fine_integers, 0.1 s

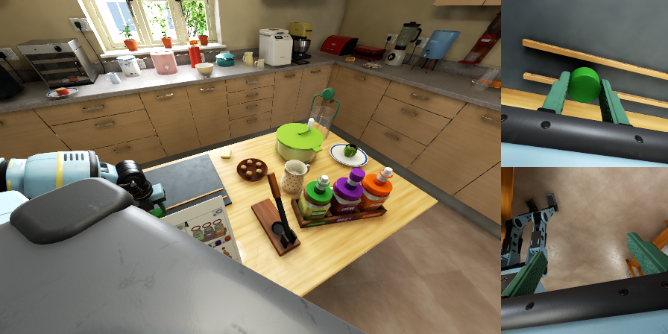R 285 -460 351, -23 0 -97, 0 -100 0, 110. L 266 505 52, 0 0 -100, 80 -60 0, 40. Base. Head 26 44. Camera 119 36 621, 65 32 -70, 44 -90 0
28501,-45980,35130,31189,19,-3599,11000,26562,50541,5169,-28061,-14068,-56,3973,0,0,0,4562,7688

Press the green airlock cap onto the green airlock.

28520,-45999,35115,31189,18,-3603,11000,28116,47851,7969,-28182,-13823,80,2877,0,1,-1,4568,7689
